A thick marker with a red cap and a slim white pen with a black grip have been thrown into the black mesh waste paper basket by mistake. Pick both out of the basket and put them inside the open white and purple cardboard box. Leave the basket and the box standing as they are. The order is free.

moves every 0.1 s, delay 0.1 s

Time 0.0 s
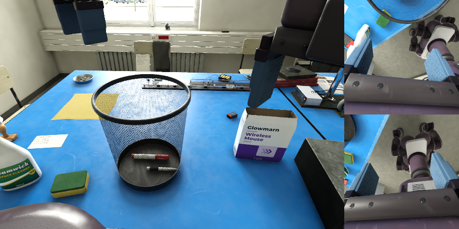C535 R534528286499600500567500425094e606496238 L460522342499600500566500425094e382506323

hold
R499496499 L499497499
R498488498501500499500e496500500 L497489498501500499500e500505506
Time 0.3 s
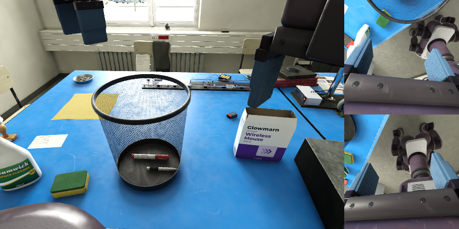C535 R534527285499600500567500425094e605495238 L460521342499600500567500425094e382506323

R497479497e492498497 L497480497e501503510
R496473498501500499500e489491493 L497473497501500499500e503494511
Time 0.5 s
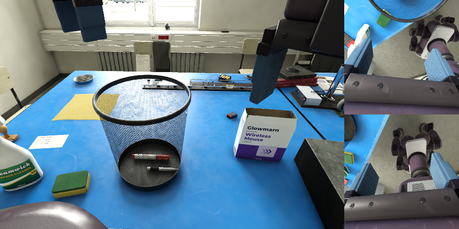C535 R536526287501600501567500425094e606498239 L461520343501600501567500425094e384511327

R498474498e488487491 L498474498e503486507
R501479500e490486489 L501479500500500500500e501482503
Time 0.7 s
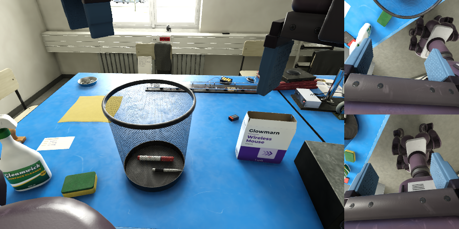C535 R539525290501600502567500425094e607501241 L465520346501600501566500425094e389514332

R502482501500500500500e491486489 L502481501e500479500
R500482501e490485490 L501481501e499477499
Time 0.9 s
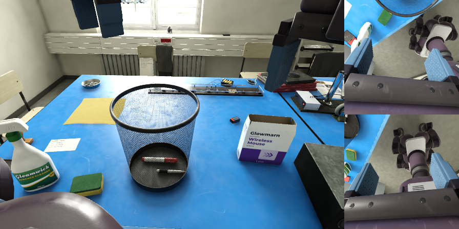C535 R542526292501600501567500425094e608502241 L468520349501600501566500425094e392514335

R500480500500500500500e490484490 L500480500e499475498
R501481501e491485490 L501480501e500475498
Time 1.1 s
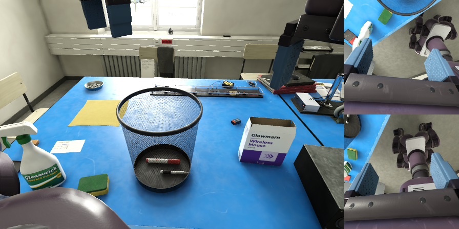C535 R546527295501600502567500425094e609504242 L471521352501600501566500425094e395514337

R503484502499500501500e492487491 L503483502499500501500e501475498
R503489503e493490493 L503487503e500476498
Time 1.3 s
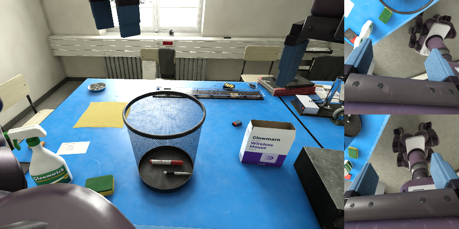C535 R549528298500600501567500425094e610506242 L475522354500600500566500425094e398513340

R502495503499500501500e495496495 L502494503499500501500e499483499
R501500501e498501498 L501499502e500494501
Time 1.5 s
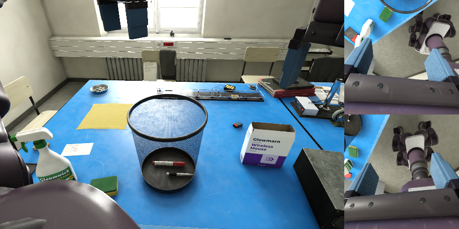C535 R551530301500600500567500425094e611509243 L477524357500600500566500425094e400513341

hold
L501501501
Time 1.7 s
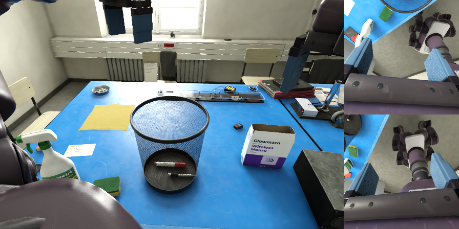C535 R552532301499600500567500425094e612510243 L478525358499600499566500425094e401513342

hold
hold
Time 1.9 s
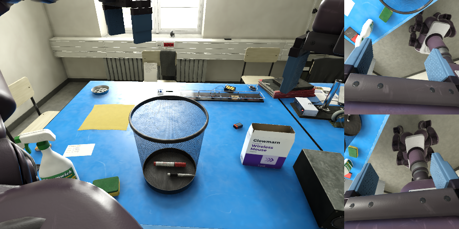C535 R552531301499600500567500425094e611510243 L478525357499600499566500425094e400513341

hold
hold
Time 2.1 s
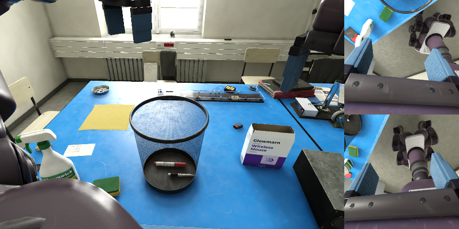C535 R552531301500600500567500425094e612510243 L478525357500600500566500425094e401513342

L501501501
L501501500
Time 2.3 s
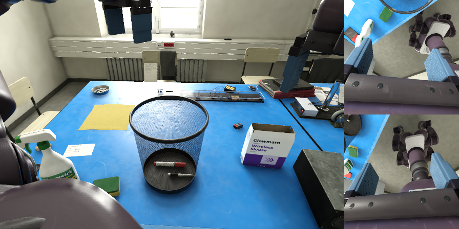C535 R552531301500600500567500425094e611510243 L478525357500600499566500425094e400513341

L501502500500501500500
L502503501
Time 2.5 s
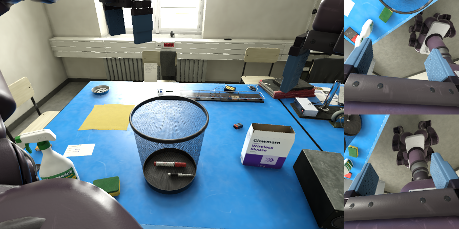C535 R552531301500600500567500425094e612510243 L478526358500600499566500425094e401513342

L503503502500502500500e502502502
L504503503e502503503
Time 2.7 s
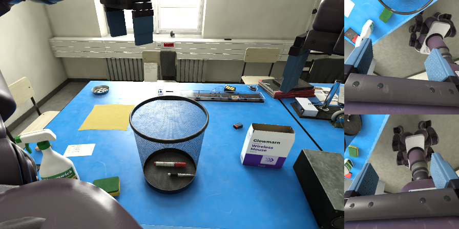C535 R552531301500600500567500425094e612510243 L479526358500600499565500424094e401513342

L504504503499502499500e502503503
L504505503499502499500e502501502
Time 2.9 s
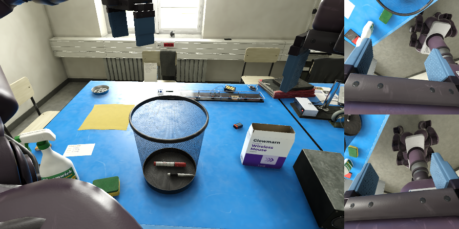C535 R552531301500600500567500425094e611509243 L480527358500600499564499423094e401514342

R500500500 L504506502499503499500e502502502
L505506503499503499500e503503503
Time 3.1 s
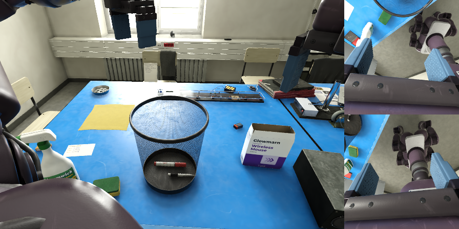C535 R552531301500600500567500425094e612510243 L481529359501600498562498421094e402514343

L506507504499503499500e503503503
L506507504500503499500e504501503
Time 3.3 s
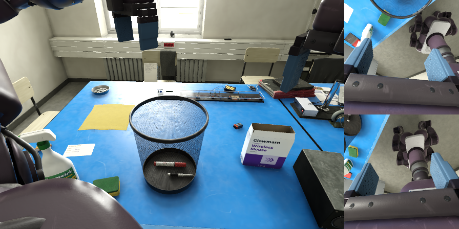C535 R552531301500600500567500425094e611509243 L482530360501600497560497420094e402515343

L506507503500504500500e504502504
L507507503499504499500e504502504
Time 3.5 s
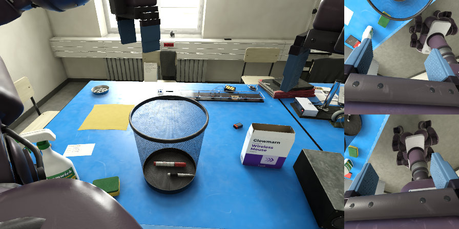C535 R552531301500600500567500425094e612509243 L483531361501600497558497419094e404515344

L508509504499504499500e504502504
L508509505500504499500e505502504
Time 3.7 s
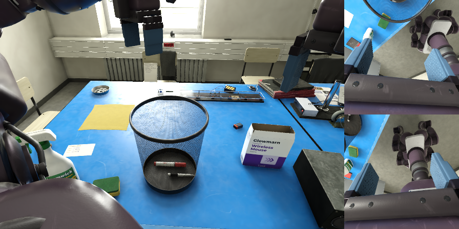C535 R552531301500600500567500425094e612510243 L485534361502600496556496417094e404516345

L508509504500504499500e505502504
L509509504499505499500e505501504
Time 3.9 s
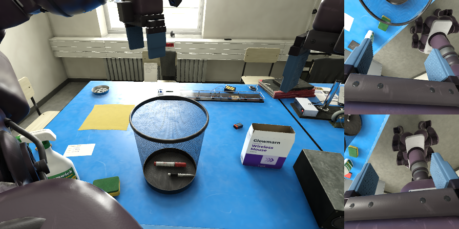C535 R552531301500600500567500425094e611510243 L487535362502600496553495415094e405516346

L509509504499505499500e506502505
L509509504500505499500e506502505
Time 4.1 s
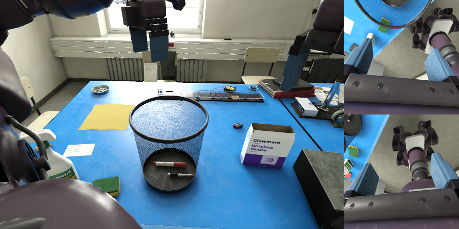C535 R552531301500600500567500425094e612510243 L489538363503600495549494413094e407516347

L509509505500505499500e507501505
L509509504499505499500e506500504
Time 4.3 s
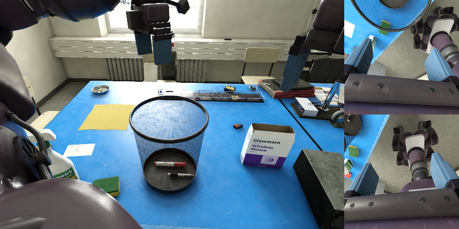C535 R552531301500600500567500425094e612510243 L491540364503600495546494412094e408516348

L509510504500505499500e506500504
L510510505500505499500e507501505
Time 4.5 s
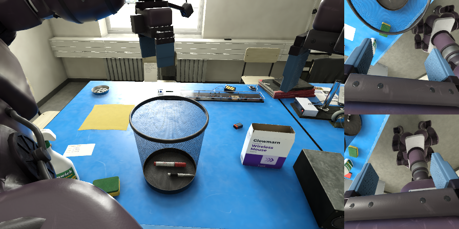C535 R552531301500600500567500425094e611510243 L493542365503600494543493410094e409516349

L510509504500506499500e506499504
L509509504500506500500e507497504
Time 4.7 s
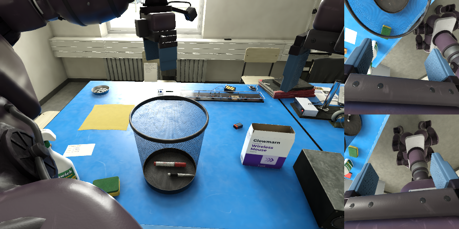C535 R552531301500600500567500425094e612510243 L495544366504600494539493408094e411516350

L509509504500505500500e507497504
L509509504500505499500e506496503
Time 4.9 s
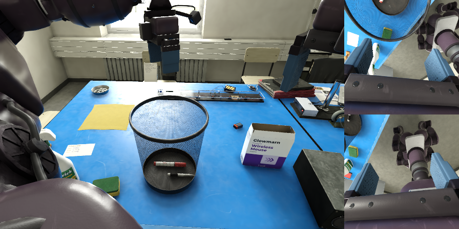C535 R552531301500600500567500425094e611509243 L497546367503600494535493407094e412515351

L508509504500506499500e506497503
L508508504501506500500e506497503
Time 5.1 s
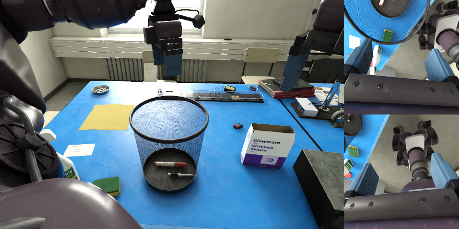C535 R552531301500600500567500425094e612510243 L499548368504600493531492405094e414515352

L508508504501505500500e507496503
L507508504501505499500e506495502
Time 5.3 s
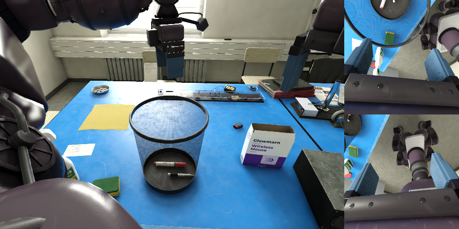C535 R552531301500600500567500425094e611510243 L501549368503600494527493404094e415514352

L506507504501505499500e506495502
L506507504501506500500e505495502
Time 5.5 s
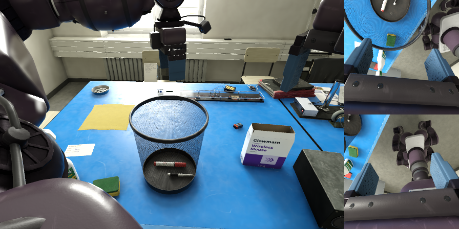C535 R552531301500600500567500425094e612510243 L502551369504600494523494403094e416513353

L506508504501506500500e507494502
L506507504501505500500e505493501
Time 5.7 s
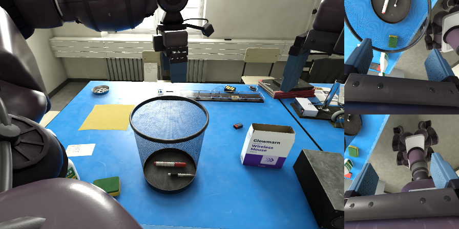C535 R552531301500600500567500425094e611510243 L504553370503600495518494402094e417512353

L504506503501505500500e505494501
L503506503501505500500e505495501
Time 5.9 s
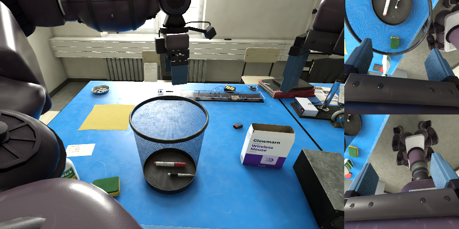C535 R552531301500600500567500425094e612510243 L505554371503600495515495401094e419511353

L503506504501504500500e503494500
L503505504501504500500e503494500
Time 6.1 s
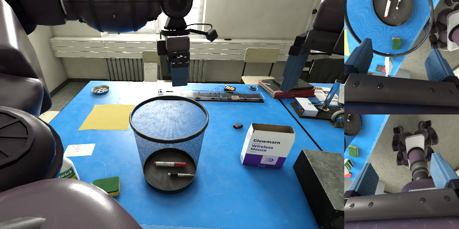C535 R552531301500600500567500425094e612510243 L505556372503600496511496401094e419509353

L502505503501504500500e503495500
L501505503501504500500e503495500
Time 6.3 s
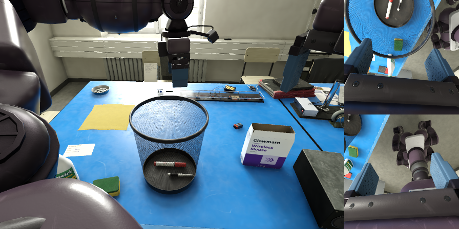C535 R552531301500600500567500425094e612510243 L506557372502600496508496400094e420508353

L501504504502504500500e502494499
L501504504502504500500e502494499
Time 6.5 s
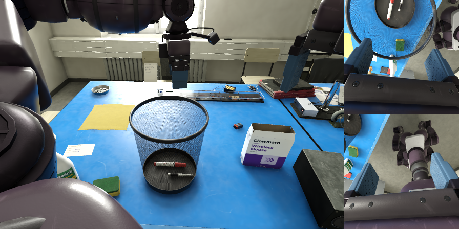C535 R552531301500600500567500425094e612510243 L506558373502600498505498400094e421507353

L500504503501504500500e503497500
L500503503501504500500e501495499
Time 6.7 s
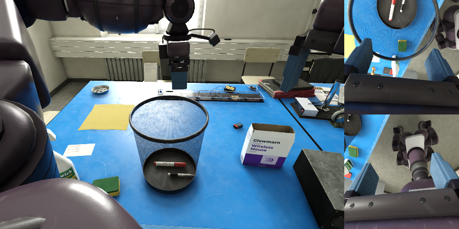C535 R552531301500600500567500425094e611509243 L506558374502600498502498400094e421506353

L499503503501503500500e502495499
L499503503501502500500e502495499
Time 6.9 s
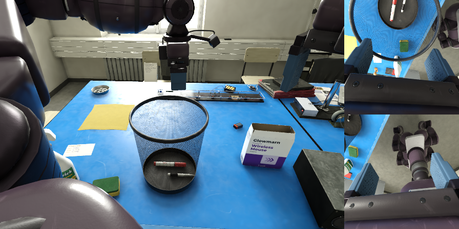C535 R552531301500600500567500425094e611509243 L506559374502600499500499400094e421505353

L499504503501503501500e501495499
L499502503e500496499
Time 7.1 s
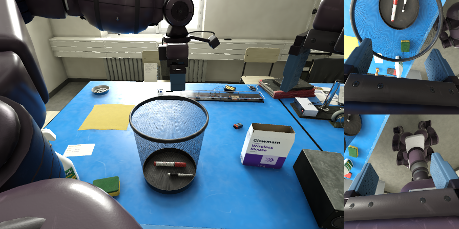C535 R552531301500600500567500425094e611509243 L506560375501600500498500400094e421504353

L499502502501502500500e500497499
L499502502501502500500e500497499
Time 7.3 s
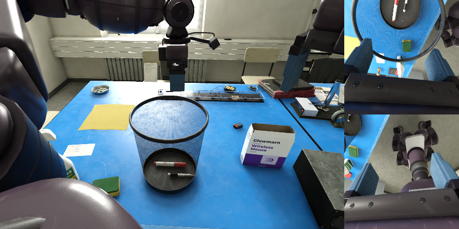C535 R552531301500600500567500425094e612510243 L505560376501600500496500400094e422503353

L499502502501502500500e501497499
L499502502e500497499
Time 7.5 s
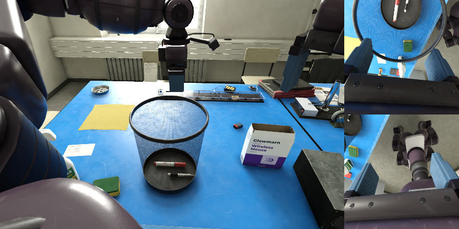C535 R552531301500600500567500425094e611510243 L505561376501600501495501400094e422503352

L499501502501502500500
L498501502
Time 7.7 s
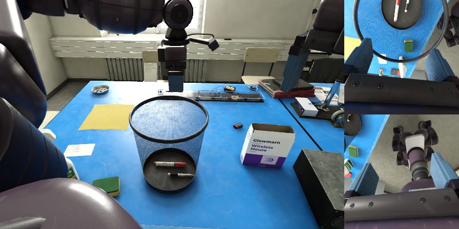C535 R552531301500600500567500425094e611509243 L505561376501600502493502400094e422502352

hold
hold
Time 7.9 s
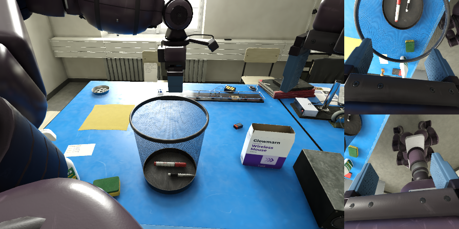C535 R552531301500600500567500425094e612510243 L505561377501600502493502400094e421502352

L500500500500501500500
hold
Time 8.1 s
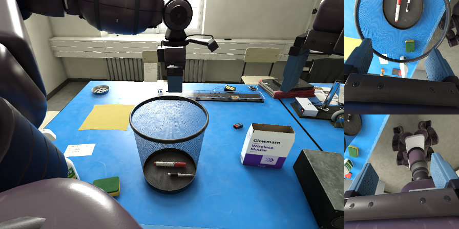C535 R552531301500600500567500425094e612510243 L505561377501600502492502400094e421502352

hold
hold
L500521502500500501493e505499502
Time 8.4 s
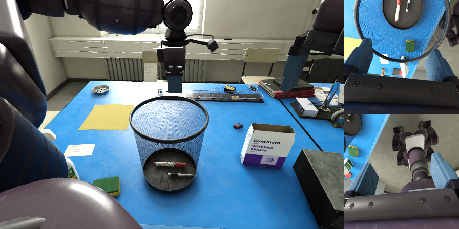C535 R552531301500600500567500425094e612510243 L505561377501600502492502400094e421502352

L500541503500500502487
L501549504
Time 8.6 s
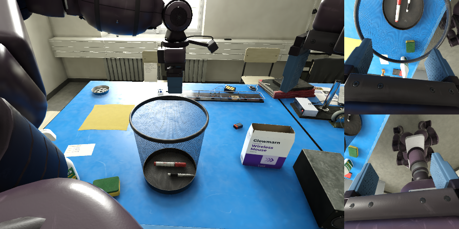C535 R552531301500600500567500425094e612510243 L505567377500600502492502400091e424502353

L500548504500500501490
L500547503501500501500
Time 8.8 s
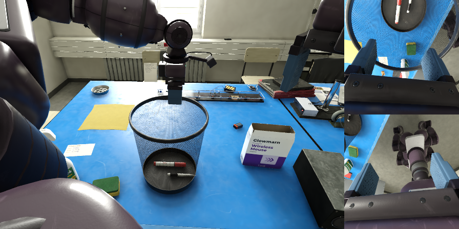C535 R552531301500600500567500425094e611509243 L505578378499600502492501400075e426504355

L500547503501500501493
L501549503500500501500
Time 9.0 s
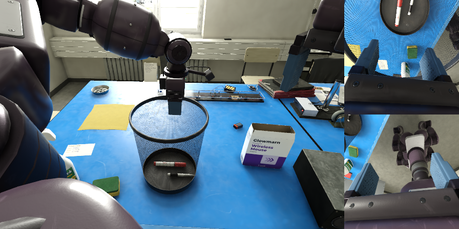C535 R552531301500600500567500425094e612509243 L505588379498600502492502400068e430507358

L500549503500500501493e522512511
L500547503501500501500
